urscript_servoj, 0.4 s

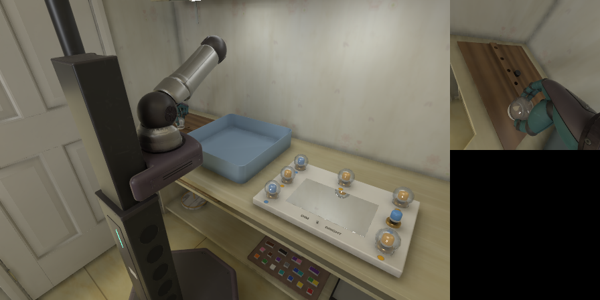R joints -11 69 57 96 66 -48 -90, 447 435 94, 0 0 -100, 84 55 0, 48, tips 15 14 124, 24 77 125, 6 77 125, -10 41 58, -21 40 52. Torso joints 707. Base. Camera -302 -609 606, 63 60 -49, 66 -75 -5
servoj([-0.1954, 1.1985, 1.0020, 1.6718, 1.1464, -0.8334, -1.5675])
rq_move(127)
set_thumb([0.015, 0.014, 0.124])
set_index([0.024, 0.077, 0.125])
set_middle([0.006, 0.077, 0.125])
set_ring([-0.010, 0.041, 0.058])
set_little([-0.021, 0.040, 0.052])
set_torso([0.707])
set_base([0.000, 0.000, 0.0000])

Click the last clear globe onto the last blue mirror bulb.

servoj([0.0603, 0.9924, 1.1046, 1.9356, 1.2277, -0.8578, -1.5127])
rq_move(166)
set_thumb([0.017, 0.047, 0.116])
set_index([0.023, 0.061, 0.122])
set_middle([0.006, 0.061, 0.120])
set_ring([-0.011, 0.042, 0.056])
set_little([-0.021, 0.041, 0.052])
set_torso([0.708])
